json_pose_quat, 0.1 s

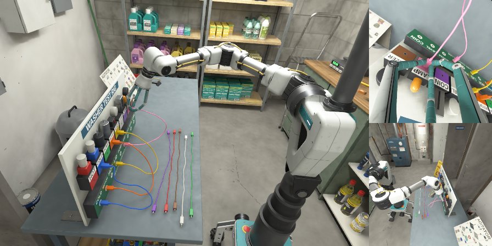R 774 -238 206, 40 9 -91, -20 98 0, 5, tips 0 -17 196, 6 2 200, 0 2 199. Base. Camera 394 642 783, 10 -81 -57, -99 -16 6
{"arm": {"position": [0.774, -0.238, 0.206], "rotation": [0.207, -0.101, 0.973, 0.022], "gripper": 0.005, "thumb": [0.000, -0.017, 0.196], "index": [0.006, 0.002, 0.200], "middle": [0.000, 0.002, 0.199]}, "base": [0.000, 0.000, 0.000]}

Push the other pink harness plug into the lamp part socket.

{"arm": {"position": [0.774, -0.239, 0.204], "rotation": [0.211, -0.103, 0.972, 0.023], "gripper": 0.074, "thumb": [0.000, 0.019, 0.180], "index": [-0.047, -0.028, 0.161], "middle": [0.047, -0.027, 0.162]}}
